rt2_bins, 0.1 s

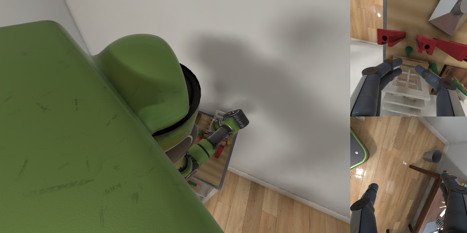R 340 -317 110, 40 -15 -90, 85 -31 43, 126, tips 0 -75 146, 12 74 147, -12 74 147. L 462 394 150, 10 -1 -100, -73 68 -8, 26, tips 0 22 145, 12 -21 147, -12 -21 147. Base. Head 68 55. Camera 60 67 998, 22 54 -82, 93 -38 0

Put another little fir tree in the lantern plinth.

0 128 128 128 128 128 128 0 128 128 128 128 128 128 128 128 128 128 127 123 127 129 129 203 128 128 128 128 128 128 128 128 128 128 128 128 128 128
